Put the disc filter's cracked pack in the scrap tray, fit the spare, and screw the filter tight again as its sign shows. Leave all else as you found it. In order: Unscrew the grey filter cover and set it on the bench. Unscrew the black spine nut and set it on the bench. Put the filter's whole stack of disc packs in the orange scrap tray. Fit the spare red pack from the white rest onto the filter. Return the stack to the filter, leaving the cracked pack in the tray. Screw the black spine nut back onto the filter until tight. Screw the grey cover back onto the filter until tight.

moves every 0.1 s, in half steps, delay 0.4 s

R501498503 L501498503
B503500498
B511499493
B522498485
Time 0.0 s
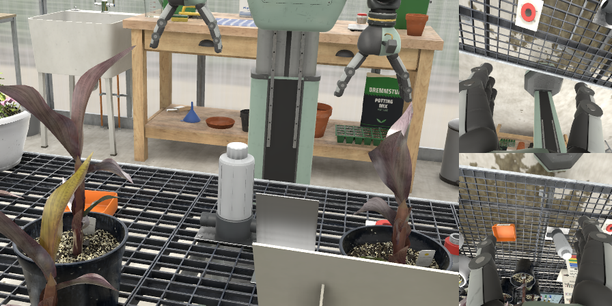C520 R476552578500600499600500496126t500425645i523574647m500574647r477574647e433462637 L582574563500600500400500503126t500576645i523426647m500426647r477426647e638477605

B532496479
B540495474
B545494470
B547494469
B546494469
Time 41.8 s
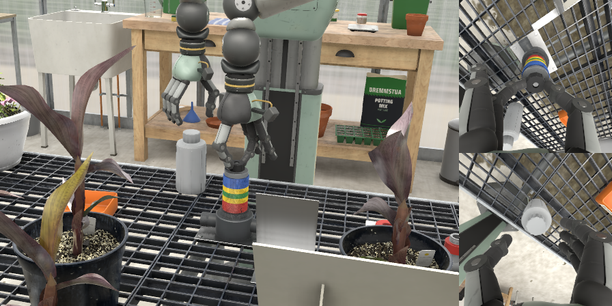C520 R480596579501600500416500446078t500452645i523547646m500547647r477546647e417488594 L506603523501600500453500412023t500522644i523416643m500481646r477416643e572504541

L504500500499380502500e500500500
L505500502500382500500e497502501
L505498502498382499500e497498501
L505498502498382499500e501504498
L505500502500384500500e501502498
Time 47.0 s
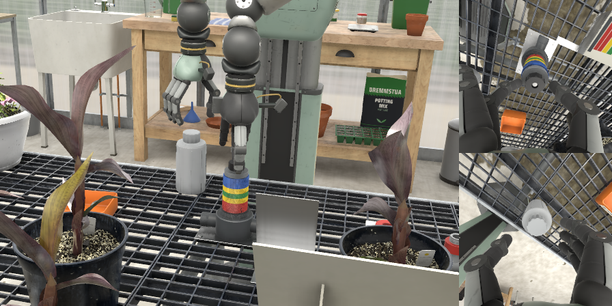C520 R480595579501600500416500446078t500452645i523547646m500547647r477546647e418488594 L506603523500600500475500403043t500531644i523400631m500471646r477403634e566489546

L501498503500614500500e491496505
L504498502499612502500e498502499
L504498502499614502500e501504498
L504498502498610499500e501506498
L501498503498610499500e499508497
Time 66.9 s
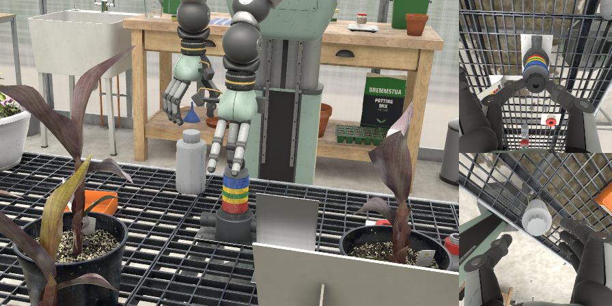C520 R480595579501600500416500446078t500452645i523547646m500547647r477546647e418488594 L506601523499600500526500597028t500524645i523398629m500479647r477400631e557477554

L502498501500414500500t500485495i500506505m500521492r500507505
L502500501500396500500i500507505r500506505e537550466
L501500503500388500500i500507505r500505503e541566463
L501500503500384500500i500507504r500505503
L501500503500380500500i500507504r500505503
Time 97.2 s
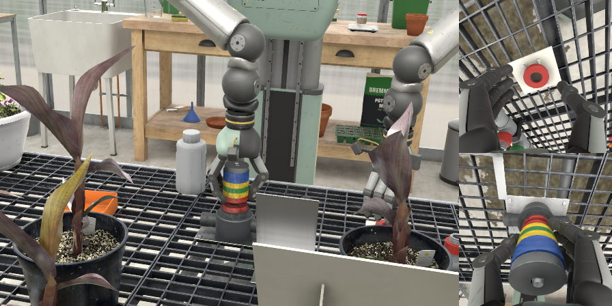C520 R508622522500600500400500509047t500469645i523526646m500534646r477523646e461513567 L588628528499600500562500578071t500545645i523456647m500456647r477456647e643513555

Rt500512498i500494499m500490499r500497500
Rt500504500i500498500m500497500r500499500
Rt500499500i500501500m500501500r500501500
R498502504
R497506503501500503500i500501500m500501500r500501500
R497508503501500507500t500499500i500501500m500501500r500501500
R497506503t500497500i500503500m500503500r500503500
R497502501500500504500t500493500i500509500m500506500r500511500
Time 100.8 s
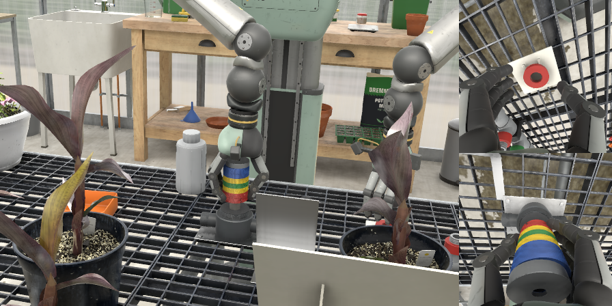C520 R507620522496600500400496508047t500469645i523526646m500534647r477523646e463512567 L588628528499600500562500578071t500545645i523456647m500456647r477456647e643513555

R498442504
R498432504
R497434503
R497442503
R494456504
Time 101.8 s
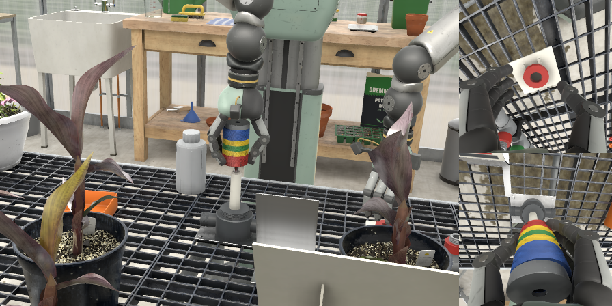C520 R505598523496600500400496508047t500469645i523526646m500534647r477523646e457498569 L588628528499600500562500578071t500545645i523456647m500456647r477456647e643513555

R398498522
R395498523e431490537
R394498525e434490540
R395498523e434494545
R393500522e437498546
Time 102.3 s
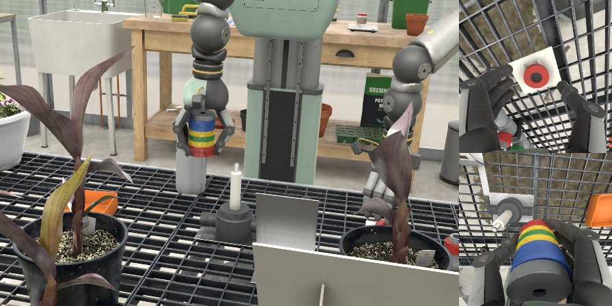C520 R483597527495600500400495509047t500469645i523526646m500534647r477523646e440495576 L588628528499600500562500578071t500545645i523456647m500456647r477456647e643513555

R397504524e445500545
R395508523e450504543
R396516521500502500500e452510544
R402524522e461514537
R407538522e470522528
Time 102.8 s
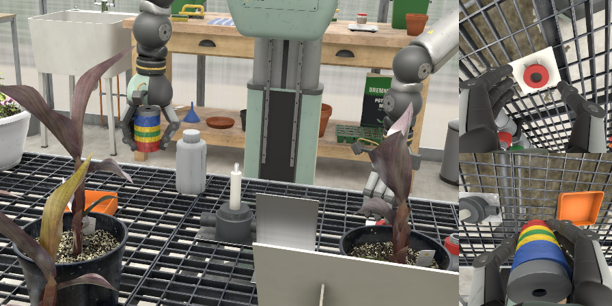C520 R455597532495600500400495509047t500469645i523526646m500534647r477523646e422493589 L588628528500600500562500578071t500545645i523456647m500456647r477456647e643514555

R420550517e478528519
R439564514e489536506
R458570512
R480566506
R494558504
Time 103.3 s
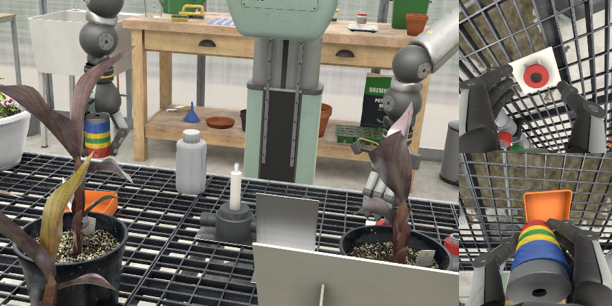C520 R428606537496600500401496509047t500469645i523526646m500534647r477523646e411498599 L588628528500600500562500578071t500545645i523456647m500456647r477456647e643513555

R499544502
R501530503
R501514503
hold
hold
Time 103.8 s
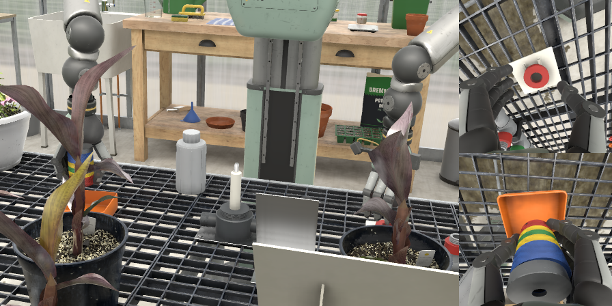C520 R422624538496600501401496509047t500469645i523526646m500534647r477523646e411508597 L588628528500600500562500578071t500545645i523456647m500456647r477456647e643513555

hold
hold
R502496501
R504496502
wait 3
R499506497 L503508499
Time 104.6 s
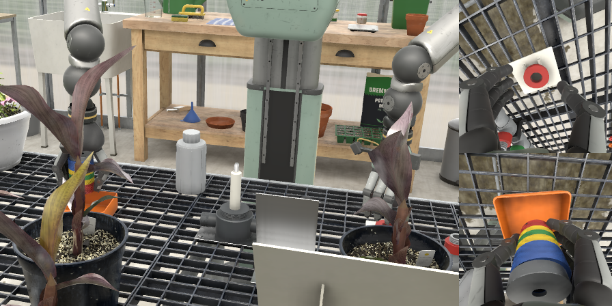C520 R423626538495600500401495510047t500469645i523526646m500534647r477523646e411509597 L588628528500600500562500578071t500545645i523456647m500456647r477456647e643513555

R497516492500502500500 L505518498
R498530490 L508530497
R500538491498502499500 L507536499e491528496
R501542498 L506532501e496532500
R499538502 L504522502
R501530503 L501512503
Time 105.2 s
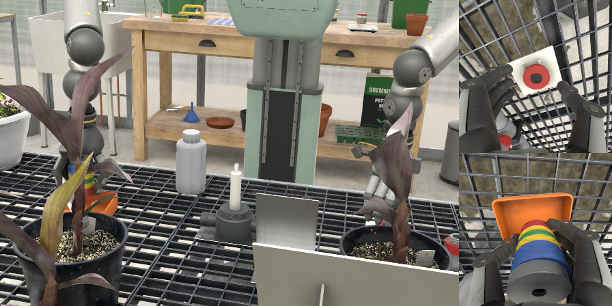C520 R422631536496600501401496511047t500469645i523526646m500534647r477523646e413512595 L589633527500600500562500578071t500545645i523456647m500456647r477456647e642515554

R501522503500500500500
R499510502
hold
hold
Rt500509498i500496499m500494499r500497499 Lt500497500i500503500m500503500r500503500
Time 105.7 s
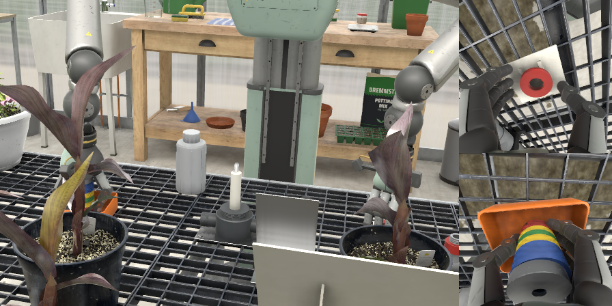C520 R422639536496600500401496511047t500469645i523526646m500534647r477523646e416518592 L590638527500600500562500578071t500545645i523456647m500456647r477456647e642520554

Rt500499500i500499500m500499500r500499500 L502498501t500494500i500507500m500507500r500507500
Ri500501500m500501500r500501500 Lt500491500i500510500m500510500r500510500
Rt500499500 Lt500489500i500511500m500511500r500511500
R501494503501500498500t500499500i500501500m500501500r500501500 Lt500488500i500512500m500512500r500512500
R501488503500500496500t500498500i500501500r500501500 Lt500488500i500512500m500512500r500512500
R499486502498500495500t500495500i500505500m500504500r500505500 Lt500497499i500500499m500502500r500500499
R498488504t500491500i500510500m500508500r500513500 Lt500492497i500500499m500506498r500500499
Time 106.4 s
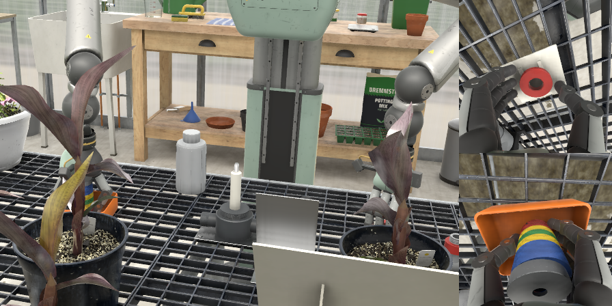C520 R422640536496600500401496511050t500468645i523528646m500536647r477525646e416518593 L590638527500600500562500578055t500538646i523465647m500465647r477465647e642520555

R499494502499500497500m500506500 Lt500486495i500502498m500510497r500502498
Rt500496500m500503500 Lt500485496i500505499m500511497
Rm500500499r500504500 Lt500485496i500507499m500515497r500506499
Li500507499m500517497r500506499
Lm500518497
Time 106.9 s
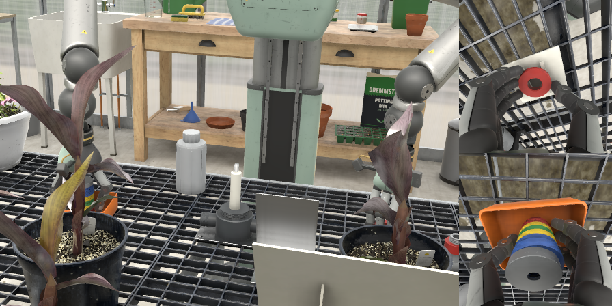C520 R422637536500600500401500511063t500461645i523536646m500542647r477535646e414517594 L590638527500600500562500578048t500532645i523472646m500465647r477473646e642520555

Lm500517497
R500498504m500501500
hold
Rm500501501
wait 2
Rt500504500i500497500m500496500r500497500 L499484502
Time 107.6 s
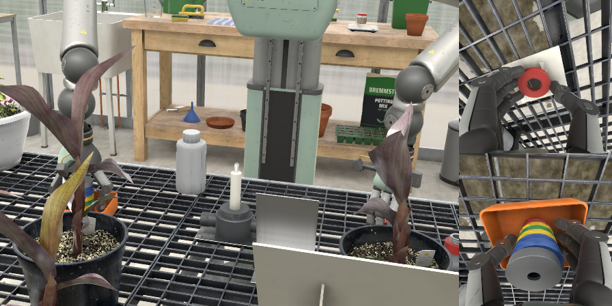C520 R422637536500600500401500511064t500460645i523538646m500541647r477538646e414517594 L590638527500600500562500578047t500531644i523474646m500466647r477475645e642520555

Rt500507500i500493500m500493500r500493500 L499466502501500498500
Rt500510500i500490500m500490500r500490500 L499442502
Rt500511500i500489500m500489500r500489500 L499422502
Rt500510500i500495500m500488500r500495500 L497404503e515452507
Rt500499500i500495500m500500499r500495500 L492398503
Rt500503499i500499500m500497499r500499500 L480396500
R499498502t500510497i500496499m500494498r500497499 L465402500
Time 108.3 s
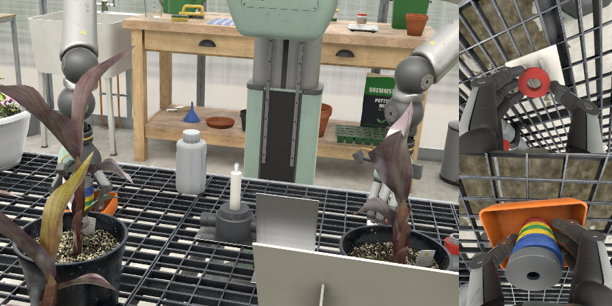C520 R422638536500600500401500511050t500466645i523531647m500534647r477531647e414517594 L590629527500600501562499578047t500531644i523474646m500466647r477475645e645515556

R499488502t500516495i500494498m500491498r500495498 L442418498e463458475
R499474502t500517495i500493498m500490498r500494498 L420436497500500500500e436448462
R500458500t500515496i500492498m500488498 L407462498e417456456
R501442503i500491498 L400482499t500487497i500504499
R501424503r500497500 L396494497
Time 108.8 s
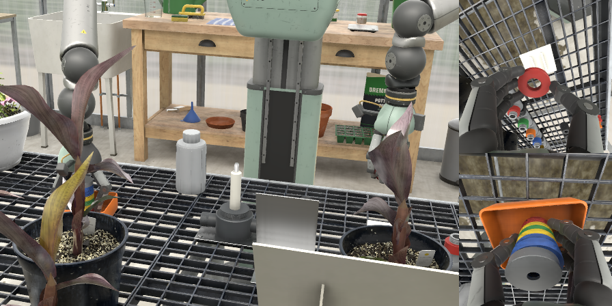C520 R422637536500600500401500511048t500468645i523527647m500534647r477525646e413516595 L584602527500600500562500578047t500531644i523474646m500466647r477475645e643502555

R502416501 L393500498
R509412500 L395500499
R515408500 L395498499e395496475
R526416501 L398498498e393480485
R540422498 L396498497e392482491
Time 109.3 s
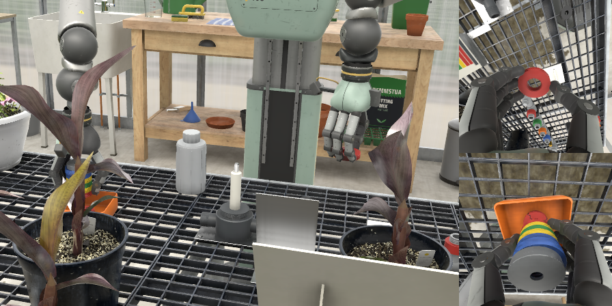C520 R422621536500600499401500511047t500470644i523527646m500535647r477523646e410507599 L555595525501600500562499578048t500531644i523474646m500466647r477475645e620497544

R549446498 L399498496e399498496
R550466496 L401498495e399512501
R546480496 L405500497e405514506
R531492499 L419502499e416510511
R519496502 L443506501
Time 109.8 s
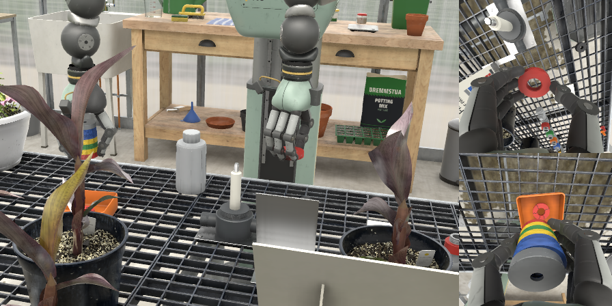C520 R430600536500600499401500511047t500470644i523527646m500535647r477523646e410496601 L526595524501600501562499578048t500531644i523474646m500466647r477475645e592495540

L467510500
L487508501
hold
hold
hold
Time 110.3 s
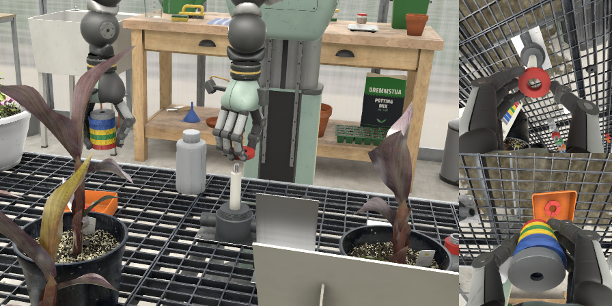C520 R437598535500600499401500511047t500470644i523527646m500534647r477523646e412495599 L506597523501600501562499578048t500531644i523474646m500466647r477475645e572497542

hold
hold
hold
R504498500 L505498502
hold
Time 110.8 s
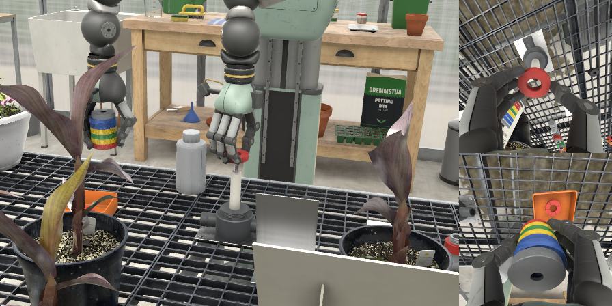C520 R437598535500600499401500511047t500470644i523527646m500534647r477523646e412495599 L506598523500600501562499578048t500531644i523474646m500466647r477475645e572498542

R504496502
hold
hold
L503514503
L505530504
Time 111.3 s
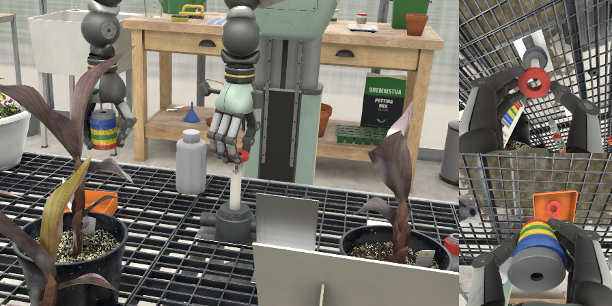C520 R437598535500600499401500511047t500470644i523527646m500534647r477523646e412495598 L506598523500600501562499578048t500531644i523474646m500466647r477475645e572498542

L505542504497500501500
L505548504
L503556503
L504562502
L502568501e482544505
L504566502e480538504
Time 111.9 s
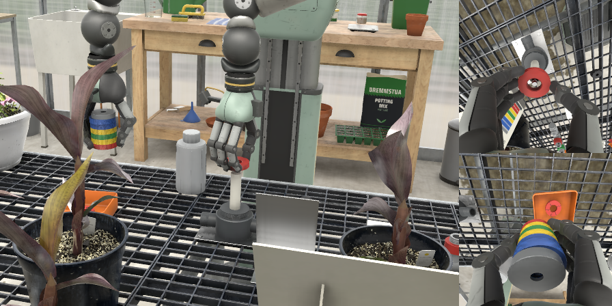C520 R437598535500600499401500511047t500470644i523527646m500534647r477523646e412495598 L506605524500600500562500578048t500531644i523474646m500466647r477475645e572503542

L504550502e485532504
L503532503
Rt500514497r500496499 L503516503
hold
L502498501
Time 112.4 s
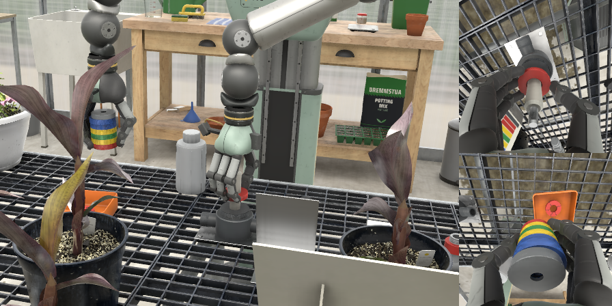C520 R437598535500600499401501511047t500470644i523527646m500534647r477523646e412494598 L507622524500600500562500578048t500531644i523474646m500466647r477475645e568513542

hold
Lt500487498m500516496r500503500
Lt500495501i500493502m500509499r500496501
Lt500513505i500467504m500491503r500472505
Lt500529504i500445497m500476503r500441496
